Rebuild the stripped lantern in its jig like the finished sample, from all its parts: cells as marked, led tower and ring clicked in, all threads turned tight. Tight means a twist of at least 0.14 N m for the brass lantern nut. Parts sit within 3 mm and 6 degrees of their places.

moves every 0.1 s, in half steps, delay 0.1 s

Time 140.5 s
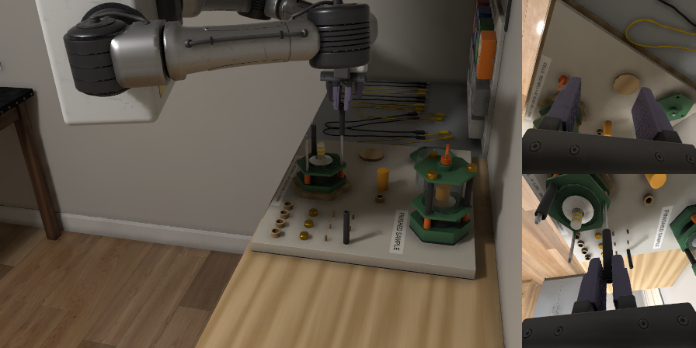C529 R539625543492595471597500474011e529565478 L548640599500600500600500508061e494589661

R500552500
R498570500
R500574500
R500564500
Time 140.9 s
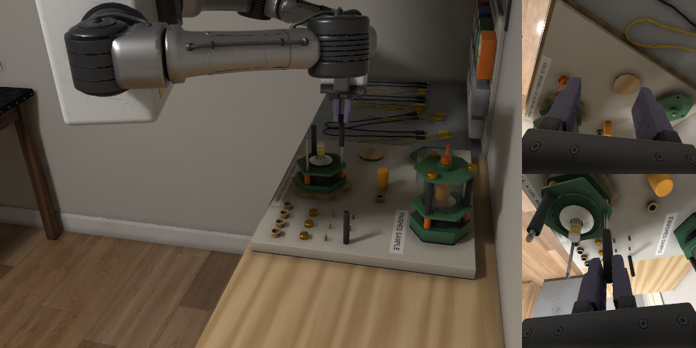C529 R539634543492595471597500474011e529571479 L548640599500600500600500508061e494589661

R500542500500500500510
R500520500500500500509
R500506500
hold
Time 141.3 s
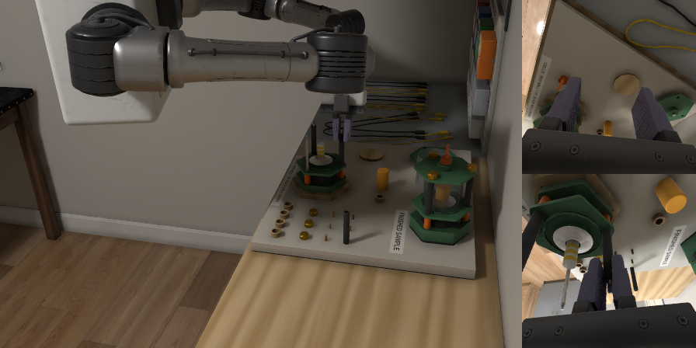C529 R539644543492595471596500474011e529577480 L548640599500600500600500508061e494589661

hold
hold
hold
hold
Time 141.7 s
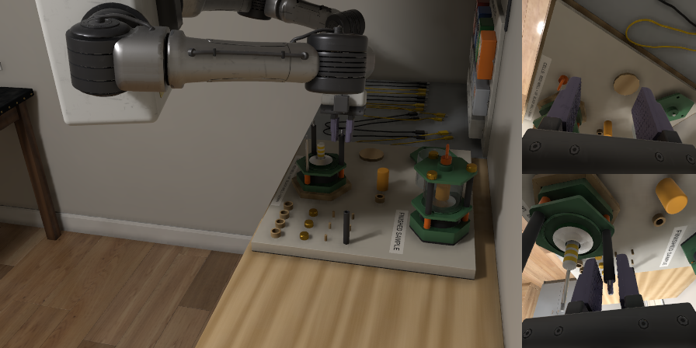C529 R539644543492595471596500474020e529577480 L548640599500600500600500508061e494589661

hold
hold
R500478500
R500456498e503468492
R501440492e504456482
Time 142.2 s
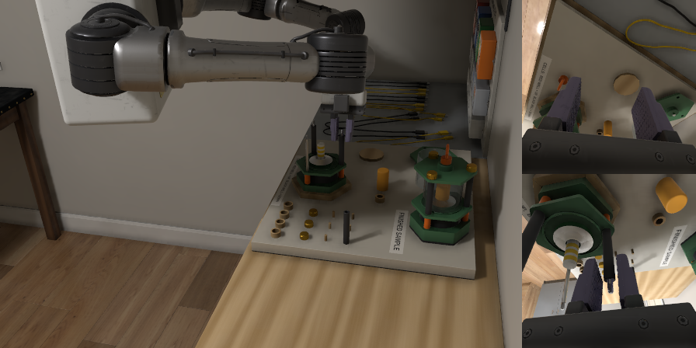C529 R539642543492595471596500474020e529576479 L548640599500600500600500508061e494589661

R500440478500500500506
R495464445
R494490415
R492510397
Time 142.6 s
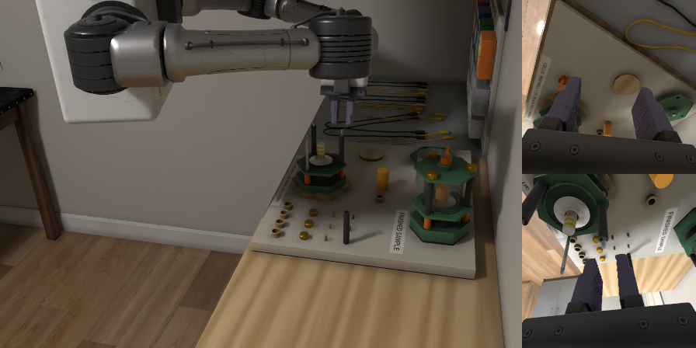C529 R539631538492595471597500474020e530568473 L548640600500600500600500508061e494588661

R492520397e491494403
R492528399500500500500
R494530401
R492534401
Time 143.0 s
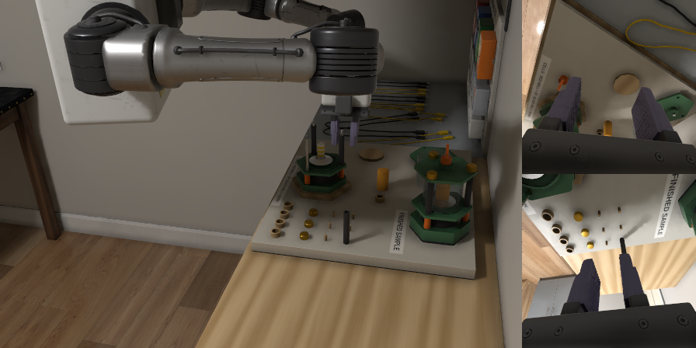C529 R537635516492596471597500474026e528568452 L548640599500600500600500508061e494589661

R491540403
R493544407
R494546417
R495544445e482512462
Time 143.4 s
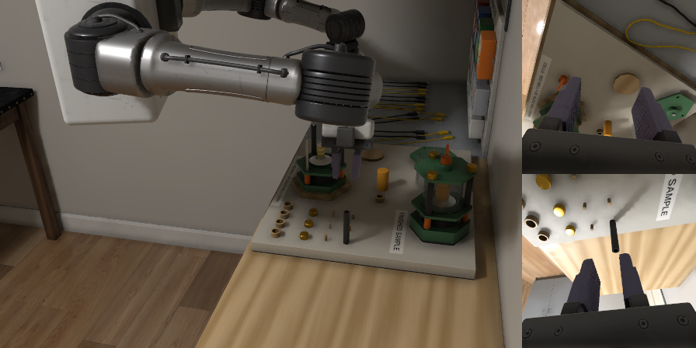C529 R536643496492596471597500474026e522571434 L548640599500600500600500508061e494589661

R498540476e493516489
R500524496e498510498
hold
hold
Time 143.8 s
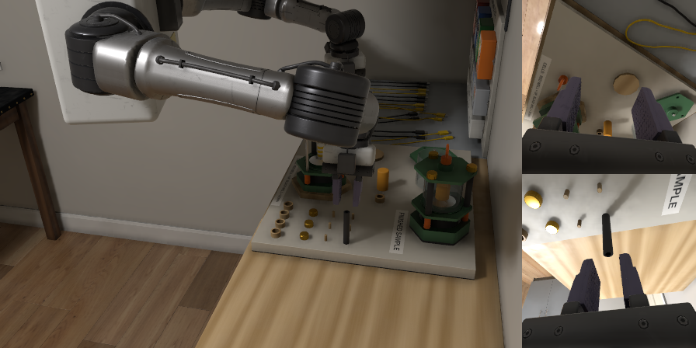C529 R535651488492595471597500474026e519575429 L548640600500600500600500508061e494588661

hold
R500500500
hold
R500508500
R500526500
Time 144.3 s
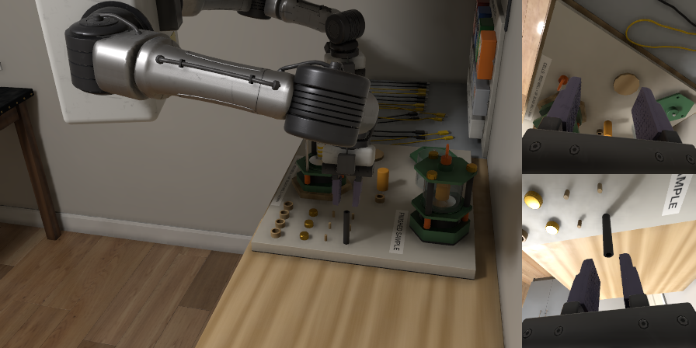C529 R535651488492595471597500474026e519574429 L548640599500600500600500508061e494588661

R500538500
R500540500
R500530500
hold
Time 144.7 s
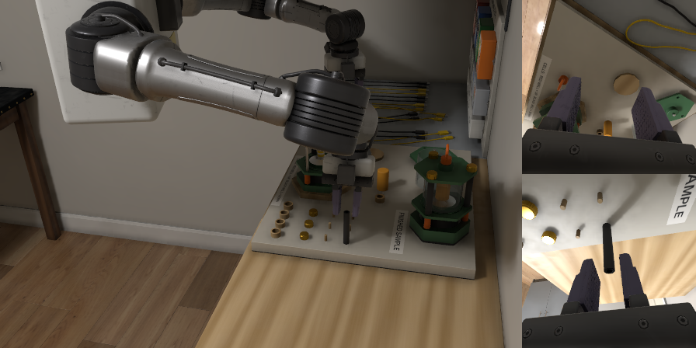C529 R535658488492595471597500474026e519579430 L548640599500600500600500508061e494588661

hold
hold
R500500500500500500481
R500500500
hold
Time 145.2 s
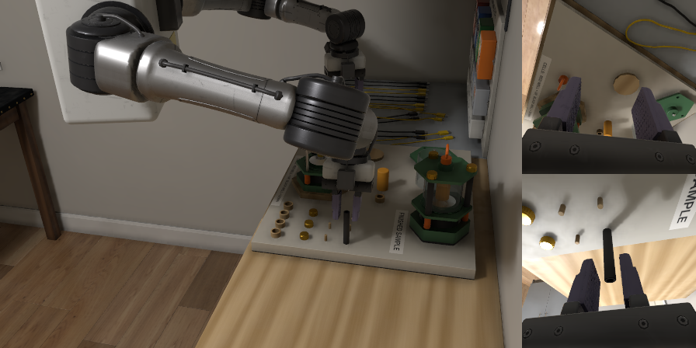C529 R535659488492595471597500474026e519580430 L548640599500600500600500508061e494588661

hold
hold
hold
hold
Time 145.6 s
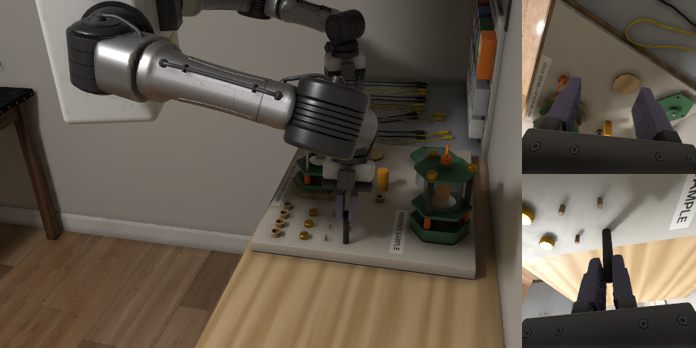C529 R535659488492595471597500474011e519580430 L548640599500600500600500508061e494588661

R500500500500500500496
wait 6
R500478500
R500454504
R494438522
R486432541
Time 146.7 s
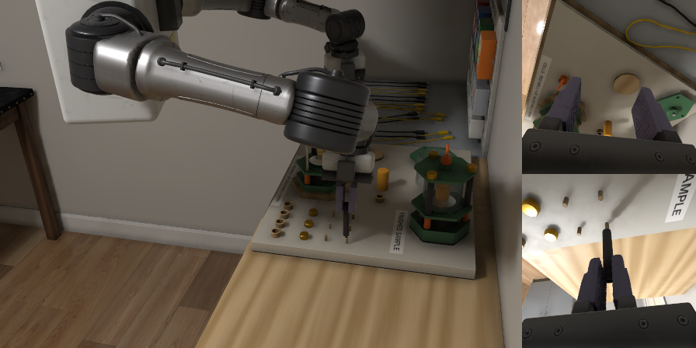C529 R535653489492595471597500474011e520577430 L548640599500600500600500508061e494588661

R480428562e520464538
R479428572e525460555
R476430578
R474432580
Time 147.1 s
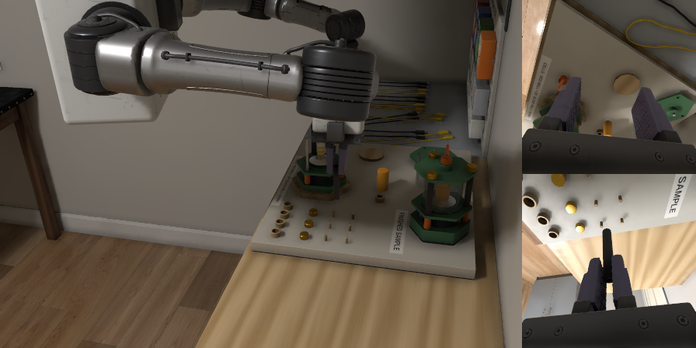C529 R531638502492595471597500474011e523570437 L548640599500600500600500508061e494588661

R474434582
R474436584
R474438586
R474442584
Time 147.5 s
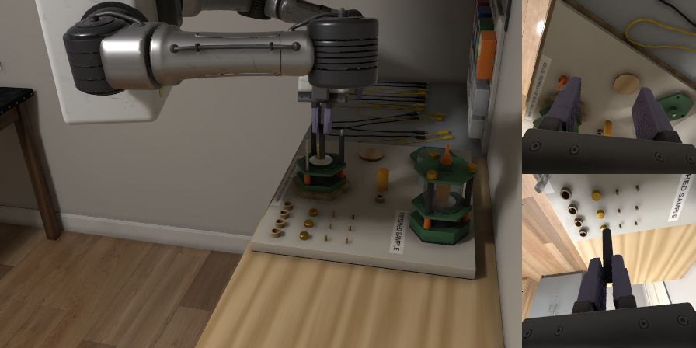C529 R525624520492595471597500474011e528563451 L548640599500600500600500508061e494588661

R474448582e506468579
R477460576
R485488551
R492512523
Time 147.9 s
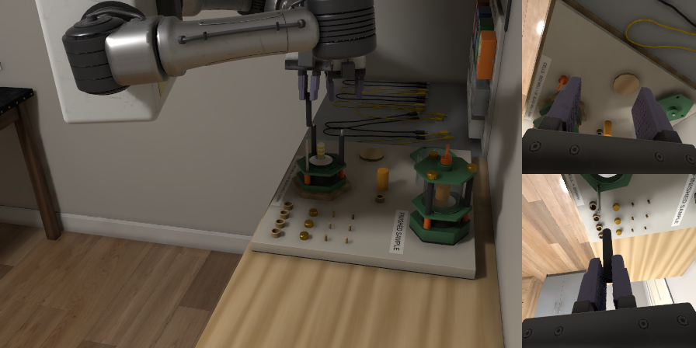C529 R520614536492595471597500474011e529557468 L548640600500600500600500508061e494588661

R497516506
hold
hold
hold
hold
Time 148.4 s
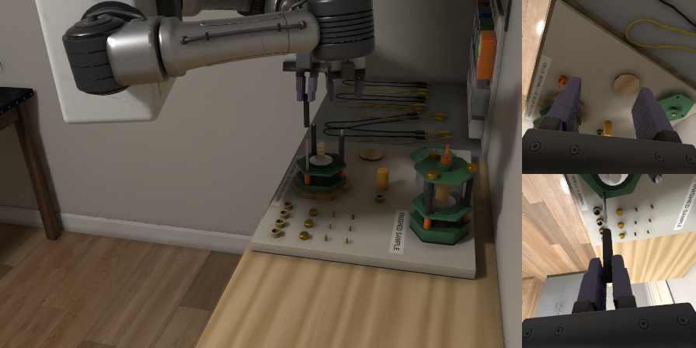C529 R519616538492595471597500474011e529559471 L548640599500600500600500508061e494588661

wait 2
R498516500
R498530500500502500500
R498532500
R500526500
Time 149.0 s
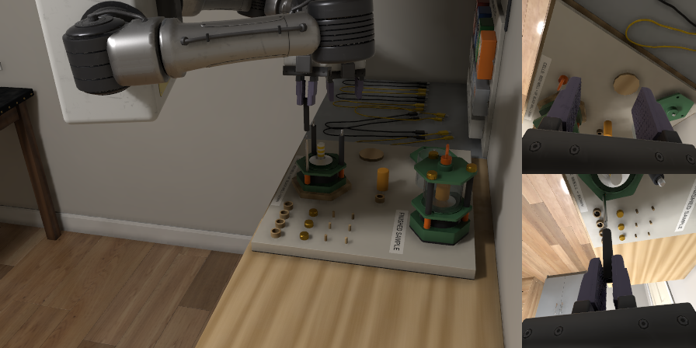C529 R519619538492595471596500473011e530561471 L548640599500600500600500508061e494588661

R500522500
R500518500
R500512500
R500504500
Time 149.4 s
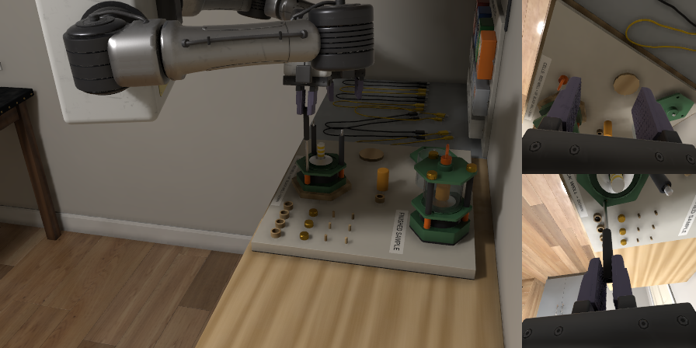C529 R519624538492595471596500473011e530564471 L548640599500600500600500508061e494588661

hold
hold
R500524500
R500550500
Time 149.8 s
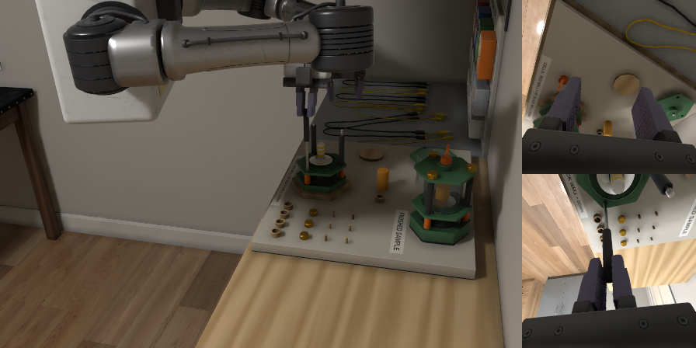C529 R519625538492595471596500473011e530564472 L548640599500600500600500508061e494588661

R500572500
R500576500
R500562500
R500542500502500500510e498520502
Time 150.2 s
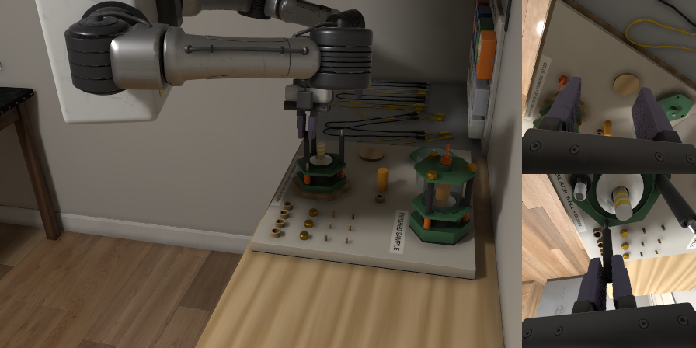C529 R519640538492595471596500473011e529573473 L548640599500600500600500508061e494588661

R500520500502500500509
R500506500
hold
hold
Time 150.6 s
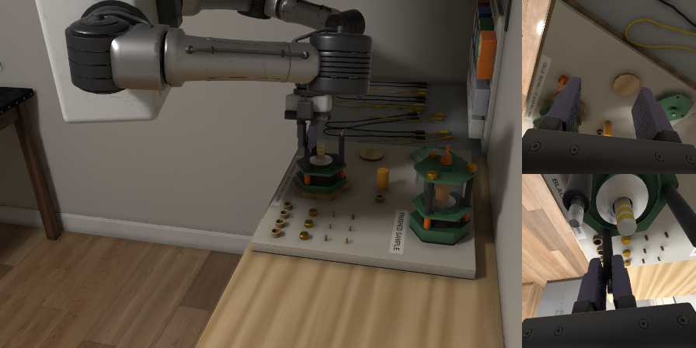C529 R519644538492596472596501473015e529575473 L548640599500600500600500508061e494588661

hold
hold
hold
hold
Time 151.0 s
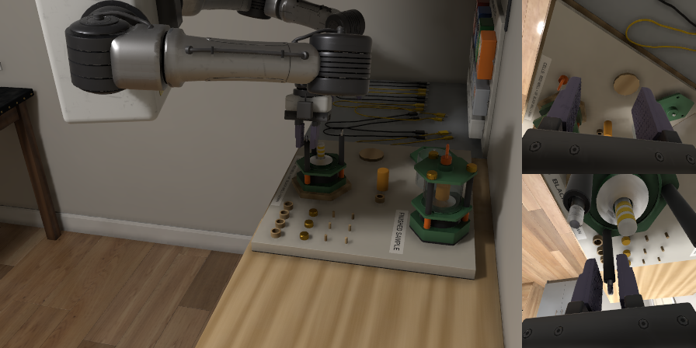C529 R519644538492596472596500473020e529575473 L548640599500600500600500508061e494588661

R500478500
R502456500
R510438501
R522436500502502498522
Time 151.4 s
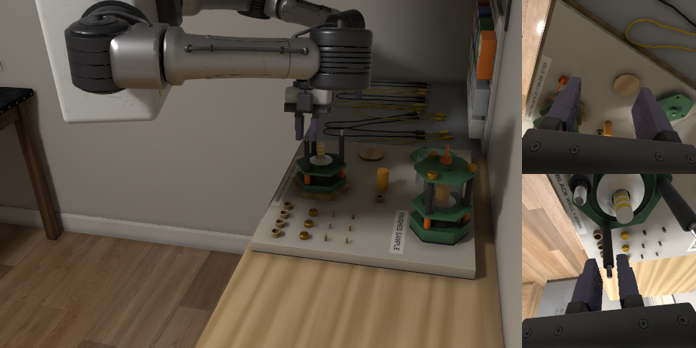C529 R519638538492596472596500473020e529573473 L548640599500600500600500508061e494588661

R554452501511508495500
R586474504517512494500
R602494504519514494500e500496478
R602510506519514492500
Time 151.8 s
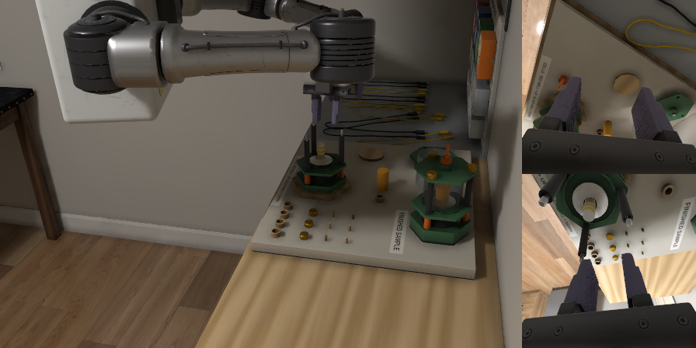C529 R533629539493598480594500467036e530568468 L548640599500600500600500508061e494588661

R600528504517514492500
R596542503517514492500
R584562504515512493500
R568578503513508495500
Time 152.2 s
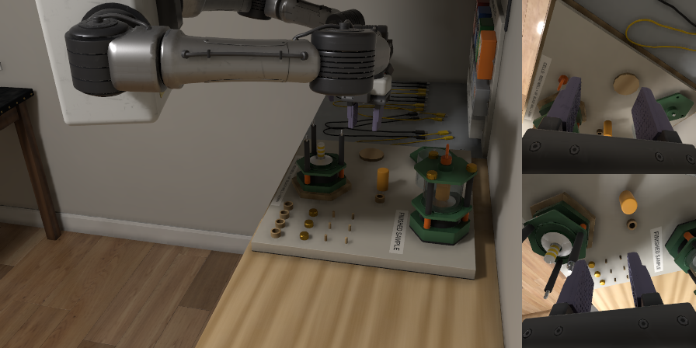C529 R554635539497600493591500458042e529572466 L548640599500600500600500508061e494589661

R548592503511506495500e493552513
R530594501
R512578503502502498500
R502556502
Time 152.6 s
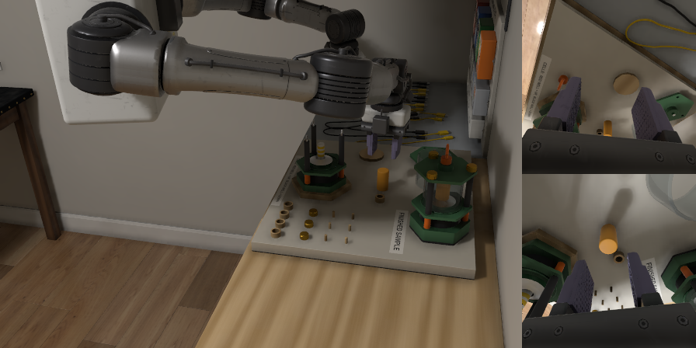C529 R563654540499600499589500454042e528583470 L548640599500600500600500508061e494588661

R500528500
R500510500
hold
hold
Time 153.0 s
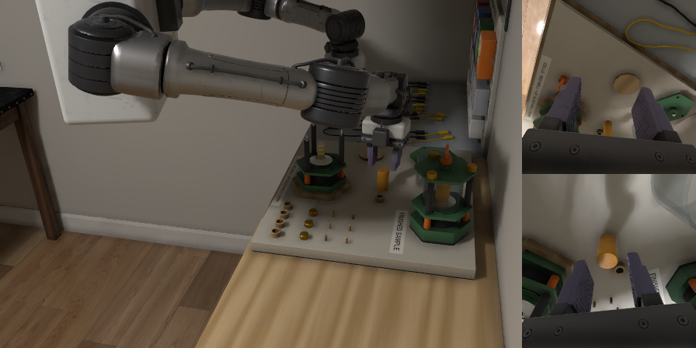C529 R563659540500600499589500454042e527587471 L548640599500600500600500508061e494588661

hold
hold
R500514500
R500528500
R498534500
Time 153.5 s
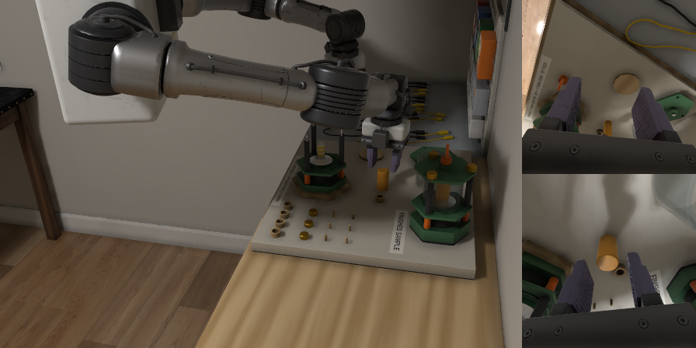C529 R563661540500600499589500454042e527588471 L548640599500600500600500508061e494588661

R498528500
R500518500
hold
hold
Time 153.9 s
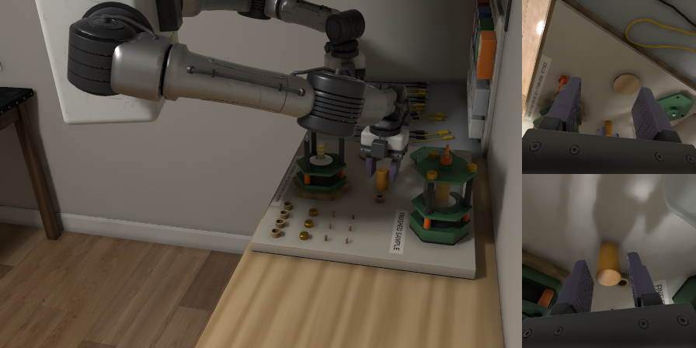C529 R563666540499600499589500454042e526592473 L548640599500600500600500508061e494588661

R500500498500500500480
hold
hold
hold
hold
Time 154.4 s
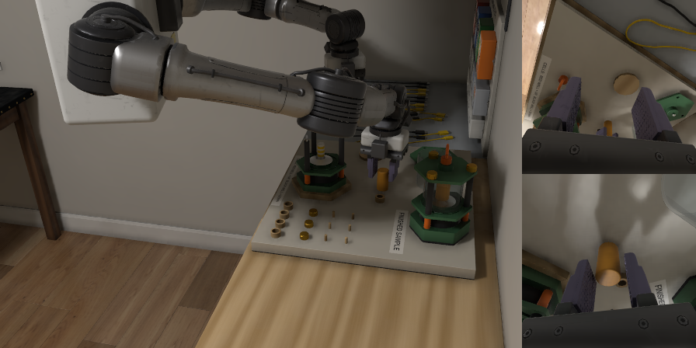C529 R563666540500600499589500454032e526592473 L548640599500600500600500508061e494588661

hold
hold
R500500500500500500496
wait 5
R500480500 L507486491
R500456500 L516474479500500500533
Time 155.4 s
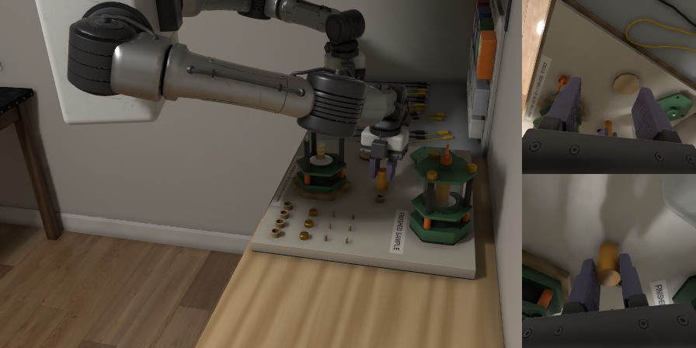C529 R563666540499600499589500454026e526592473 L548640599500600500600500508061e494588661

R500428500e511452485 L538478456500496500500
R496410502 L557494433500494500500
R488402503 L566504418500492500500
R478404504500500500500 L568510416500492500500
